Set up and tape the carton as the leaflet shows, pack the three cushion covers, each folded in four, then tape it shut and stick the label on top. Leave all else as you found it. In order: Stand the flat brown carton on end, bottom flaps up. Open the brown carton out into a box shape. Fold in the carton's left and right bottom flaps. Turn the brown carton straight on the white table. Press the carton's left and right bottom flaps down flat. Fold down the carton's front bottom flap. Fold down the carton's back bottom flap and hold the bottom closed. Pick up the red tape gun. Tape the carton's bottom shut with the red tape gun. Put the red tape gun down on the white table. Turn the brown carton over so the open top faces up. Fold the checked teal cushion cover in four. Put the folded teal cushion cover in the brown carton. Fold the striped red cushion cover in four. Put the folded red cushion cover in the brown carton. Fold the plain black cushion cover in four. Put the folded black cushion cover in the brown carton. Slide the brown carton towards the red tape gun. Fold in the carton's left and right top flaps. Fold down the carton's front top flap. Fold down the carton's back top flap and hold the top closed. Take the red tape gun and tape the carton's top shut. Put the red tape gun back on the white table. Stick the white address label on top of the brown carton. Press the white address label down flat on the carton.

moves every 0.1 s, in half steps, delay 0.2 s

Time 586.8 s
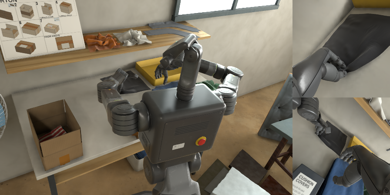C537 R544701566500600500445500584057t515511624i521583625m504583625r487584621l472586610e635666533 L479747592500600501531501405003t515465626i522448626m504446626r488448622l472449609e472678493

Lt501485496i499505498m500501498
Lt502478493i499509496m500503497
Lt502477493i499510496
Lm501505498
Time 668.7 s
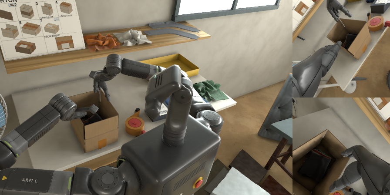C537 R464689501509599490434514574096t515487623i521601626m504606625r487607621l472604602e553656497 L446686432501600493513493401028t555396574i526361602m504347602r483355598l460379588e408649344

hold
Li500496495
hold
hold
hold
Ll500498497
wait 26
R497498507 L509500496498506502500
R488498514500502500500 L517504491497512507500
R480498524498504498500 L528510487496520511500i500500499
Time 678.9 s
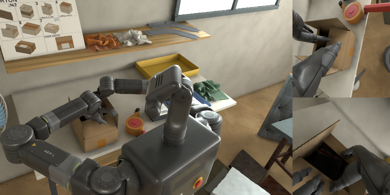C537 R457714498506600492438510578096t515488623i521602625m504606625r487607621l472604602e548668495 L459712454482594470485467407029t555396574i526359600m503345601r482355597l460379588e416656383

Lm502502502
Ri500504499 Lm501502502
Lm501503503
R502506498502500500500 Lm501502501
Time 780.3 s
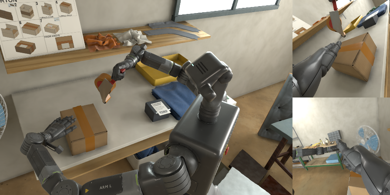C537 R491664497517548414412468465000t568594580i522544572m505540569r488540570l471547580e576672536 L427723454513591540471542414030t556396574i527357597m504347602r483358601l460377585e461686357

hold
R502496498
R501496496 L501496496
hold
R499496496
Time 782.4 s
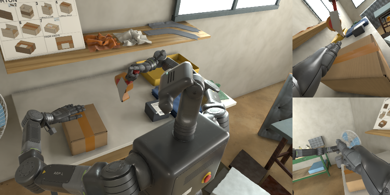C537 R503664495484548414406467499000t568594580i522544572m505540569r488540570l471547580e598672501 L429723480527591533442543431030t556396574i527357597m504347602r483358601l460377585e425686377

hold
hold
hold
hold
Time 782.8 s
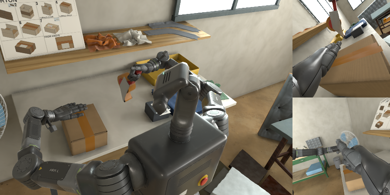C537 R505664496481547414406467502000t568594580i522544572m505540569r488540570l471547580e599672498 L430723482528591532440542432030t556396574i527357597m504347602r483358601l460377585e423686379

R506504489510496500500
R517514481516492501500
R525526469522486500500
R530534462526482499500
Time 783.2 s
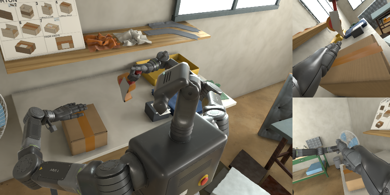C537 R505665495482549414406467501000t568594580i522544572m505540569r488540570l471547580e600672498 L429723482528591532440542432030t556396574i527357597m504347602r483358601l460377585e423686379

R533540459530482499500
R534540461532482498500
R534540463532482498500
R534542465532482496500
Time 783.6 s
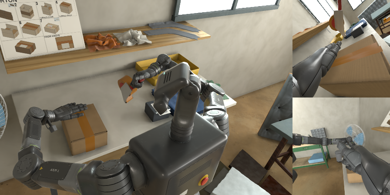C537 R512673488492561422406469485000t568594580i522544572m505540569r488540570l471547580e603673497 L430723482528591532440542432030t556396574i527357597m504347602r483358601l460377585e423686379

R532544466532482496500
R531546468532482496500e518492497
R530548472531484494500e516490497
R530548474531486494500e517494495
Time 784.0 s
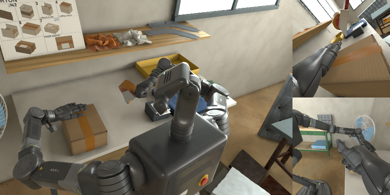C537 R520685481506578437409479465000t568594580i522544572m505540569r488540571l471547580e609672496 L430723482528591532440542432030t556396574i527357597m504347602r483358601l460377585e423686379

R529548479531486494500e515496495
R525550481533488492500e511496496 L502498498
R524550487533490492500e509498496
R523550490533490492500e508498497
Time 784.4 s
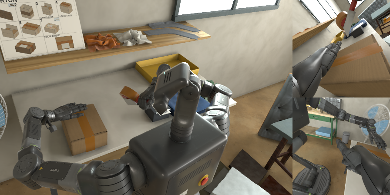C537 R527697477517588455412493452000t567594580i522544572m505540569r488540571l471547580e612672495 L430723482528591532440542432030t556396574i527357597m504347602r483358601l460377585e423686379

R523550492533490490500e506498499
R521546492533492490500e502496500
R521548494533492490500e504498499
R522546496533492490500
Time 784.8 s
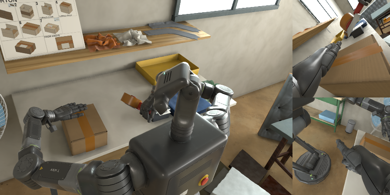C537 R531707476527593473416509447000t567594580i522544572m505540569r488540570l471547580e613672494 L430723482528591532440542432030t556396574i527357597m504347602r483358601l460377585e423686380

R522548496533492490500
R520548496533492490500
R518552499533492490500
R518556501533492490500
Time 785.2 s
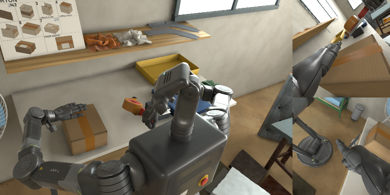C537 R537720476538592498422531446000t567594580i522543572m505540569r488540570l471547580e612673494 L430723482528591532440542432030t556396574i527357597m504347602r483358601l460377585e423686379

R518562501533494490500
R516566501533494490500
R513572504533494490500
R509574506531496492500
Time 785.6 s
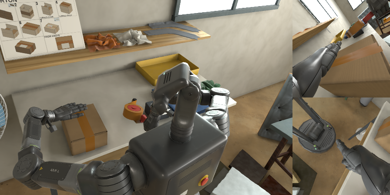C537 R541733478547586519429550451000t567594580i522543572m505540569r488540570l471547580e609677494 L430723482528591532440542432030t556396574i527357597m504347602r483358601l460377585e423686379

R507560505526498495500
R505542503518500499500
R502520502511500502500
R500504500
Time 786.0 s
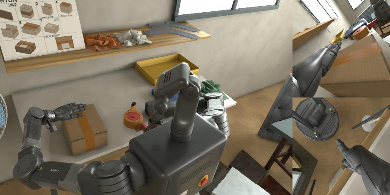C537 R543747479553578533435563458000t567594580i522543572m505540569r488540570l471547580e606683494 L430723482528591532440542432030t556396574i527357597m504347602r483358601l460377585e423686379

hold
hold
hold
R500496498503500506500
R500496500
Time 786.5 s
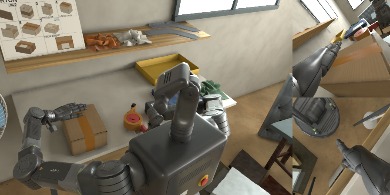C537 R543750480554576536435565460000t567594580i522543572m505540569r488540570l471547580e605684493 L430723482528591532440542432030t556396574i527357597m504347602r483358601l460377585e423686379

hold
hold
hold
R502502498
R502510498
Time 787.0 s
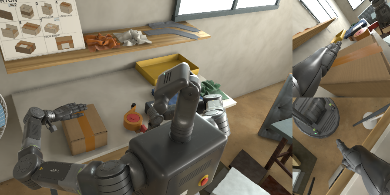C537 R543750480554577536435564460000t567594580i522543572m505540569r488540570l471547580e606684493 L430723482528591532440542432030t556396574i527357597m504347602r483358601l460377585e423686379

R500514498
R498514498e494500499
R500514498503500506500
R502512500
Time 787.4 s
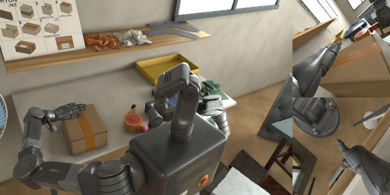C537 R544753480554576536435564460000t567594580i522543572m505540569r488540570l471547580e606685493 L430723482528591532440542432030t556396574i527357597m504347602r483358601l460377585e423686379

R502506498
hold
hold
hold
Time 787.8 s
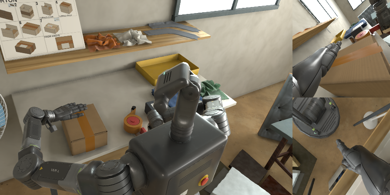C537 R544756480553577536434564460000t567594580i522543572m505540569r488540570l471547580e605685493 L430723482528591532440542432030t556396574i527357597m504347602r483358601l460377585e423686380

R500498500500500500500i500501500m500502500r500501500l500500499
Ri500509516m500509519r500508516l499506504
Ri501528529m500532538r499525530l498515508
Ri500531526m500540536r498532529l498516508
Ri500521513m500532519r498528517l498513506
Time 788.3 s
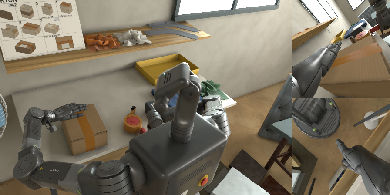C537 R543755480554577535435564459000t567594580i522545577m505542575r489542575l471549582e605685493 L430723482528591532440542432030t556396574i527357597m504347602r483358601l460377585e423686380

Ri501512505m500515505r499515506l498508503
Rt499501500i501507502m500506501r500507502
Rt498501500
Rr500501500
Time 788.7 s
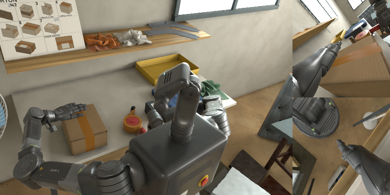C537 R543755480553577536434564460000t565595580i522576604m505581611r487576605l469567591e605685493 L430723482528591532440542432030t556396574i527357597m504347602r483358601l460377585e423686380

hold
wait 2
R497500494
R492498489
R489498486
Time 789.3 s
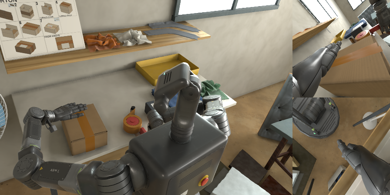C537 R543755480553577536434564460000t564596580i523580605m505584611r487578606l468568592e605685493 L430723482528591532440542432030t556396574i527357597m504347602r483358601l460377585e423686380

R487496486t500500499
R487496486t501500500
R487496486
R485494484
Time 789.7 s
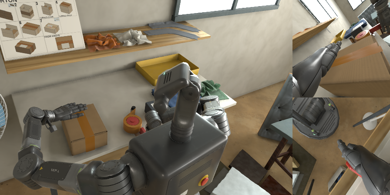C537 R540755477553577536434564460000t563596579i523580605m505584611r487578606l468568592e602687493 L430723482528591532440542432030t556396574i527357597m504347602r483358601l460377585e423686380

R481490483
R477476484498500502500
R479460485497500505500
R484446493496500509500
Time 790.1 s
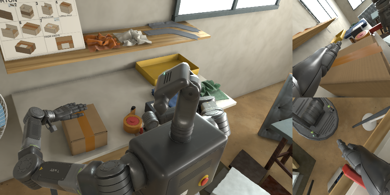C537 R537754474553577535434564460000t565596580i523580605m505584611r487578606l468568592e598688493 L430723482528591532440542432030t556396574i527357597m504347602r483358601l460377585e423686380

R492440499494502511500
R497436507490502514500
R498438511487502519500
R497442517485502521500
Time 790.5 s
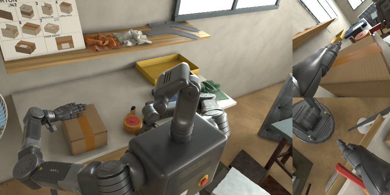C537 R533742473548582532430557458000t565596580i523580605m505584611r487578606l468568592e598685495 L430723482528591532440542432030t556396574i527357597m504347602r483358601l460377585e423686380

R496446521484502523500
R492456526482502526500
R491468526483502528500
R489478530483502528500
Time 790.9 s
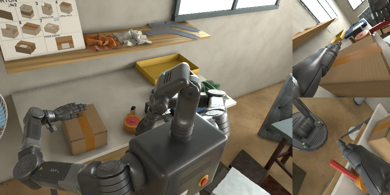C537 R532731477534592522421540453000t565596580i523580605m505584611r487578606l468568592e608678495 L430723482528591532440542432030t556396574i527357597m504347602r483358601l460377585e423686380

R488486533483502528500
R484490537483502528500
R482494538484502525500
R484496533487502521500
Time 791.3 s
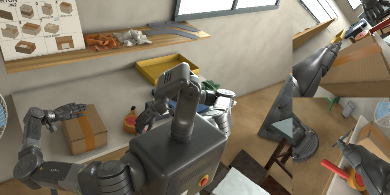C537 R528727483514599509415517451000t565596580i523580605m505584611r487578606l468568592e617675492 L430723482528591532440542432030t556396574i527357597m504347602r483358601l460377585e423686380

R488496525491502516500
R494496511
R498498502498500502500
R500498498
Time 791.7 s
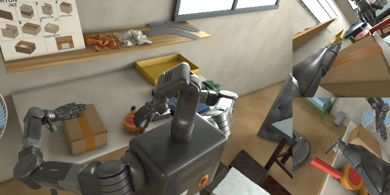C537 R525727490501600500413501451000t565596580i523580605m505584611r487578606l468568592e620676490 L430723482528591532440542432030t556396574i527357597m504347602r483358601l460377585e423686380

hold
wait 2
Rt502497501i500501502
Rt511480513i499506511m500503503r500501502
Rt507449532i499515518m500508507r500508508l501505506
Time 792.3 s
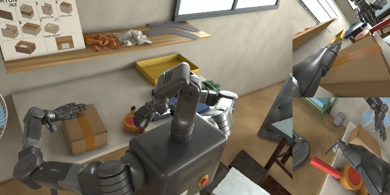C537 R525727490500600500413500451000t565596580i523580605m505584611r487578606l468568592e620676490 L430723482528591532440542432030t556396574i527357597m504347602r483358601l460377585e423686380

Rt480422541i498521515m499513511r501518513l503518513
Rt443417529i499516506m499518510r501520512l503532509
Rt447444512r501515506l502531500
Rt468470499l502515498
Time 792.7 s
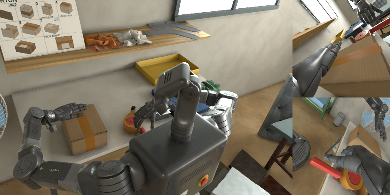C537 R525727490500600500413500451053t562531620i521603625m504596622r487593618l470583603e620676490 L430723482528591532440542432030t556396574i527357597m504347602r483358601l460377585e423686380

Rt488489497i500501500r500505500
hold
hold
hold
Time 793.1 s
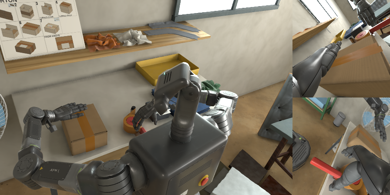C537 R525727490500600500413500451096t516488623i521606624m504606625r488606621l472605602e620676490 L430723482528591532440542432030t556396574i527357597m504347602r483358601l460377585e423686380

R501510496t500505501i500495501m500494500r500493500l500496502
R503520493t500511501i500489501m500489500r500488500l500492504
R505524493t500512501i500488501m500488500r500487500l500492504
R505524493t500513500i500488500m500488500r500487500
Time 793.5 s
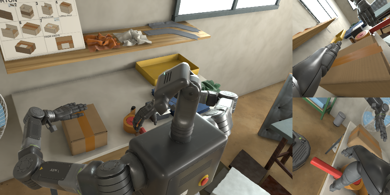C537 R525729490500600500413500451091t515494624i521599625m504600625r488599621l472600604e620677490 L430723482528591532440542432030t556396574i527357597m504347602r483358601l460377585e423686380

R503526495t500512500i500488500m500488500r500487500l501494503
R501524496t500512500i500489500m500488500r500488500l501490503e500502500
R501524496t500502500i499500500m500499500r500496500l500490502
R502524498t500511500i500496500m500498500r500497500l500491501
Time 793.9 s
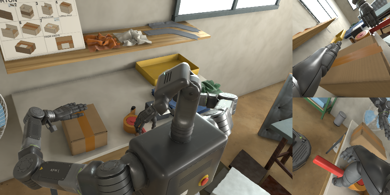C537 R525734489500600500413500451063t515508624i521585625m504586625r488584621l472593608e620678489 L430723482528591532440542432030t556396574i527357597m504347602r483358601l460377585e423686380

R502526498t500501500i500498500m500497500r500498500l500499500
R500524498t500503500i500496500m500495500l500496500
R500524498i500499500m500498500
R502522498t501515498i500492499m500497499
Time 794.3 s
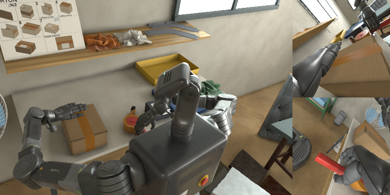C537 R525740489500600500413500451052t515514625i521581626m504581625r488579621l473583609e620680489 L430723482528591532440542432030t556396574i527357597m504347602r483358601l460377585e423686380

R502514498t500501500i500498500m500498500
Rt500507499i500495500m500496500
Rt499494500i500502500m500499500
hold
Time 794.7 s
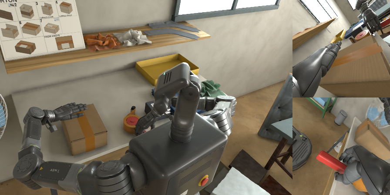C537 R525744488500600500413500451042t515521624i521577625m504578625r488579621l472580609e619681489 L430723482528591532440542432030t556396574i527357597m504347602r483358601l460377585e423686380

Rt500500501i500497500m500498500r500497500l500498500
Rt500504500m500496500r500495500l500496500
Rt500504500i500495500m500496500r500495500l500495500
Rt500504500i500495500m500496500r500495500l500495500
